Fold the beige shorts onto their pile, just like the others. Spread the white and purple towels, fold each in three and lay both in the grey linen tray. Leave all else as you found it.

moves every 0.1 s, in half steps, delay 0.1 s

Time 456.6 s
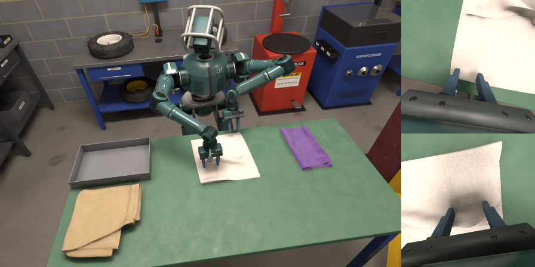C543 R496748457500600500402500481059e437676500 L533741512507594467402501481036e596658541

R485500531
R484500532
R484498532
R485498535
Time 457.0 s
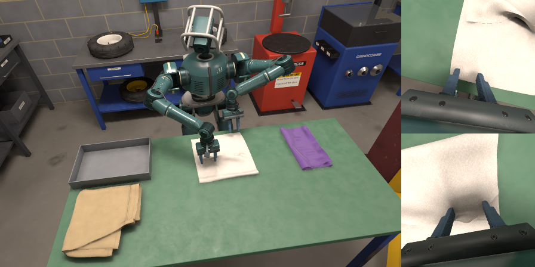C543 R493748465500600500402500481059e431673501 L533741512507594467402501481036e596658541

R483498534
R485498535
R486498533501500498495
R487494532496500498500
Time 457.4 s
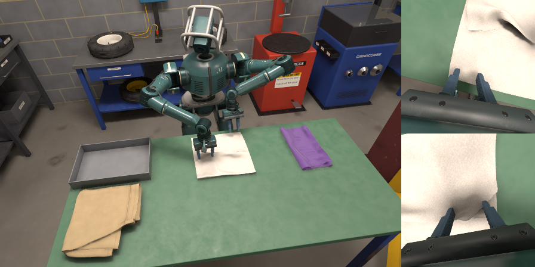C543 R489748473500600500402500481059e425670503 L533741512507594467402501481036e596658541

R488490530492500498492
R488486530489500499500
R489482528488500498496
R491478529488500498500e479470518
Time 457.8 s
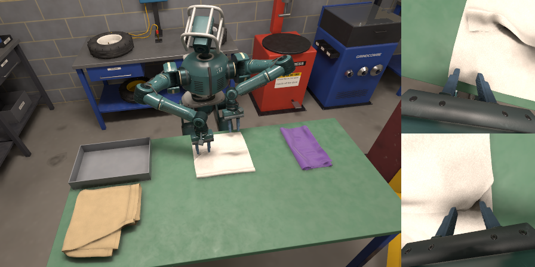C543 R487745479502600493402500481044e419667505 L533741512507594467402501481036e596658541

R489478528489500499495
R490480526489500499500
R490484526489500499497
R492490527490500497500
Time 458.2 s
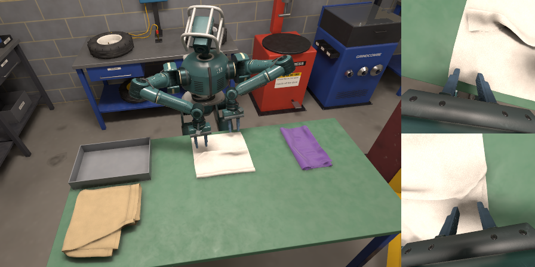C543 R484741485503599484402500481036e414662509 L533741512507594467402501481036e596658541

R492496527490500497500
R492498527492500498500
R493500528492500498500
R493500526492500498500
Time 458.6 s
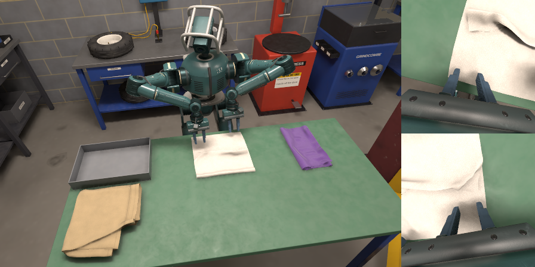C543 R483740491505597477402501481036e411659512 L533741512507594467402501481036e596658541

R493502526494500499500
R494502524494500499500
R495504522493500501500
R493504521494500499500e502490505
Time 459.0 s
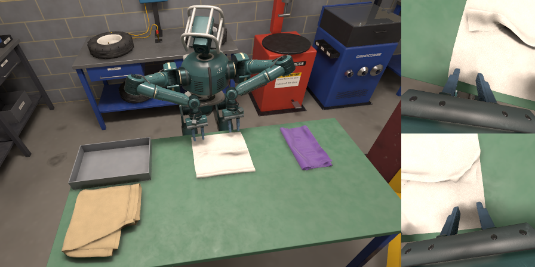C543 R481740497506596471402501481036e409658513 L533741512507594467402501481036e596658541

R494504519494500499500e500492504
R495504518
R498506517496500500500
R499504511
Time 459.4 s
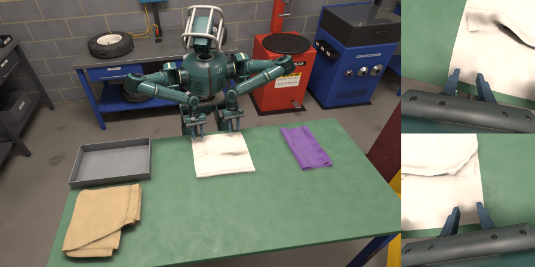C543 R480741501507594468402500481036e409657514 L533741512507594467402501481036e596658541

R498502504500500500500
hold
hold
R506496494502500501503 L498500499500502500503
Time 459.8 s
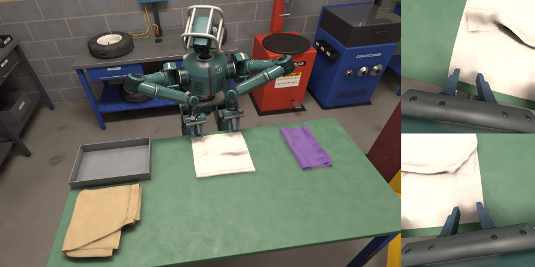C543 R480741502507594467402500481036e409657513 L533741512507594467402501481036e596658541

R509490487504502500507 L494500499502502501507
R511488481504502500500 L490498497
R513486477504502500504 L489498496502502501504
R514486478506502501500 L488498498502502501500
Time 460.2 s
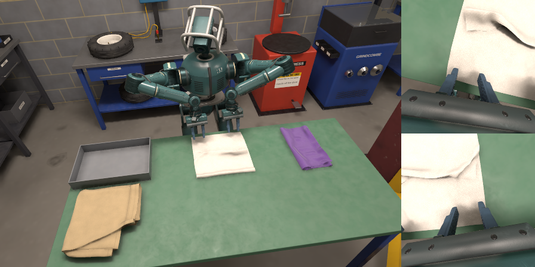C543 R482739498506595469402500482047e409657513 L531741512506594468402500482047e595658541

R517486477506502501505 L488500498504502502506
R519486474506502501500 L488500498504504500500
R517488473506502501506 L486500497504504500505
R520488472506502501500 L484498496
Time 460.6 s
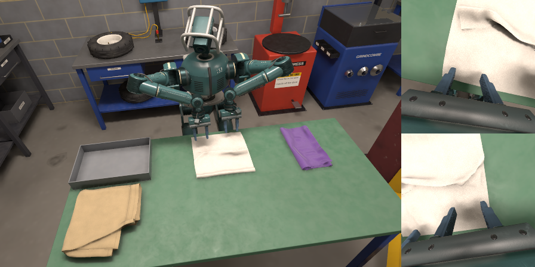C543 R485736493505596474401500484056e412657512 L528741511505595470401500484057e593658539

R521490470506504501506 L484498496502502501506
R523492471506504501500 L484500496504504502500
R524492470506502501506e528498490 L481502497504504502506
R524494470508502502500 L480500496504504500500
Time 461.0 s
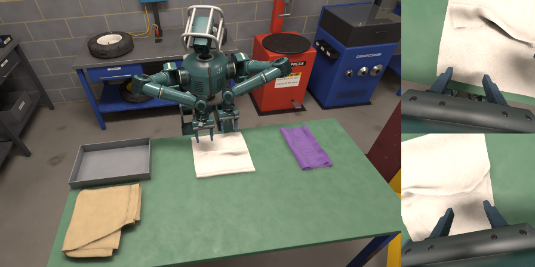C543 R490734487503598479401500486068e417657510 L525741510504596472401500486068e591659538

R525498468509504500505 L480500496504502500506
R529502468509502500500 L478500495
R533502466506500501505 L476500494504500502505
R535504465506500501500 L473502494504500500500
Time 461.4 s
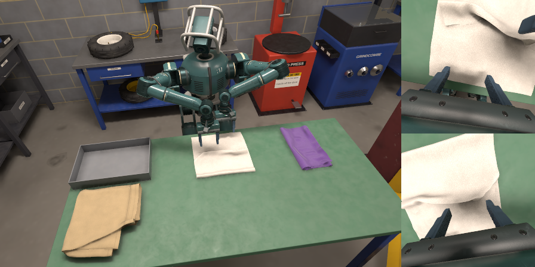C543 R496734480502599485401500488079e424659507 L520741509503597475401500488080e587659535

R538504464507500499506 L473504494504500500505
R538508464509500500500 L472502493504500502500
R538508464508500502504 L472502493504500502505e474500490
R537510466506500501500 L473504494504500500500
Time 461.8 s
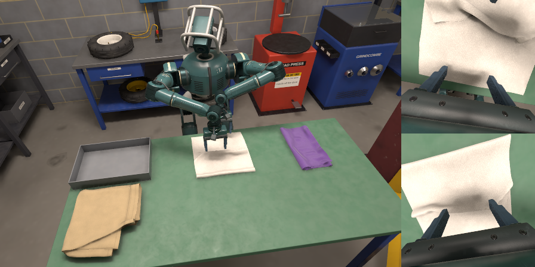C543 R503735473501600491401500488086e434663504 L515741508503597478401500488086e582660532

R533510470506500501505 L477504496504500500504
R528512474506500501500 L480504496
R522512480507500499504 L484506496502502501505
R515514485505500498500 L489506499504500502500
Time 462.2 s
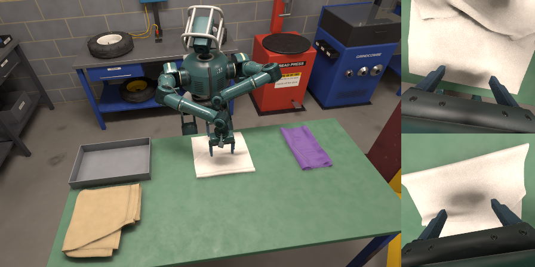C543 R511737466500600497401500488099e445669502 L509742507502598480401500488099e577661530

R510514490504500500500 L493506501504500500500
R506516494 L496508500
R502520496 L498512499
R499526497500500500500 L500514500
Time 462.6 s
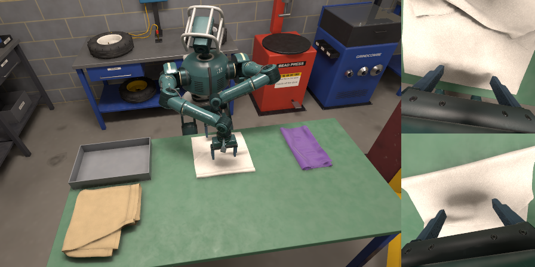C543 R513741464500600500401500488099e449672501 L508744507502598483401500488100e575662528

R501528498 L502516501
R501528498 L500516500
R500526500 L500514500
R498516499 L500510500
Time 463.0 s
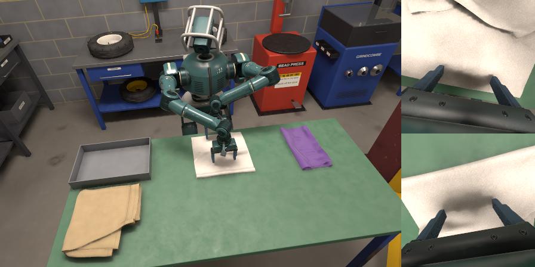C543 R513747463500600500401500488099e450676501 L508747507502598483401500488100e575664528

hold
L500500500
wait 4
R500502500 L500502500
hold
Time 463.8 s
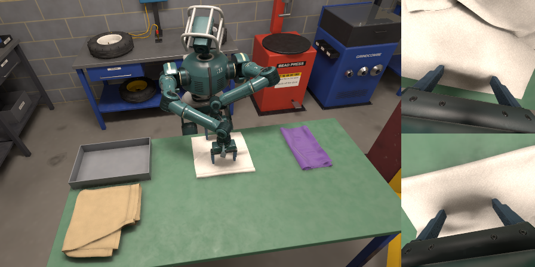C543 R513748463500600500401500488099e450677501 L508748507502598483401500488100e575665527

R500504500 L500502500
R500504500 L500502500
R500504500 L500504500
hold
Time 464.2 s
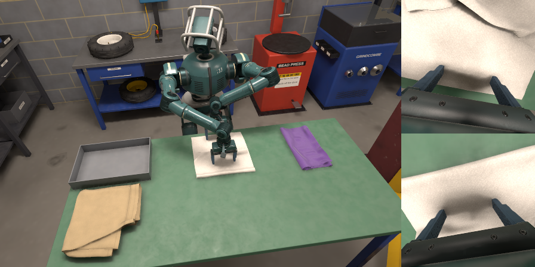C543 R513749463500600500401500488099e450677501 L508749507502598483401500488100e575665527

R500504500 L501502498
L501502498
R500504500 L500502500
L500502500
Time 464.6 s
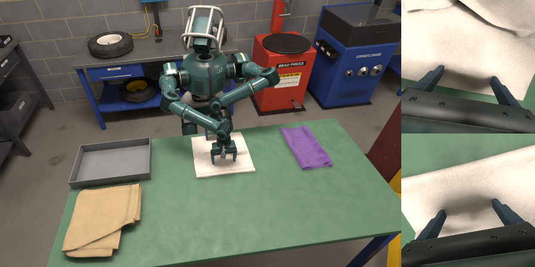C543 R513749463500600500401500487099e450677500 L508749507502598483401500488100e575665527

R500504500 L500504500
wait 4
R501502498
R502502496
R502504492
